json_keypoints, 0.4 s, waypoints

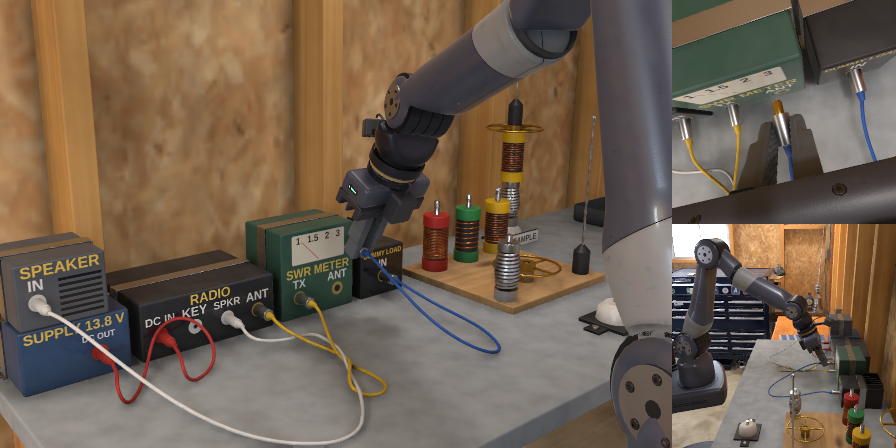R 509 -269 964, 44 -16 -88, -35 -94 0, 14. Camera 42 581 1256, 49 -83 -26, -86 -51 0
{"arm": {"points": [456.3, -250.2, 1069.9, 514.9, -253.4, 963.8, 503.1, -285.3, 963.7]}}

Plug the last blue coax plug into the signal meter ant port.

{"arm": {"points": [459.1, -251.1, 1044.0, 514.9, -261.0, 937.7, 507.9, -279.8, 937.7]}}
